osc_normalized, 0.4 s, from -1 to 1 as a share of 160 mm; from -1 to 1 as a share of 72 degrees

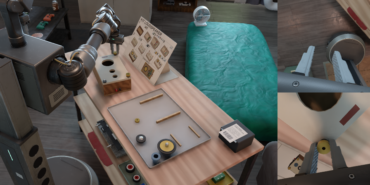R 664 -81 918, 0 0 -100, -23 97 0, 24. L 401 400 1052, 0 0 -100, -3 -100 0, 36. Base. Camera -653 -958 1892, 68 36 -64, 48 -88 1

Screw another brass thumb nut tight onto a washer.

[0.000, 0.000, 0.000, 0.000, 0.000, -0.350, 0.39, 0.000, 0.000, 0.000, 0.000, 0.000, 0.000, 0.34, 0.000, 0.000, 0.000]
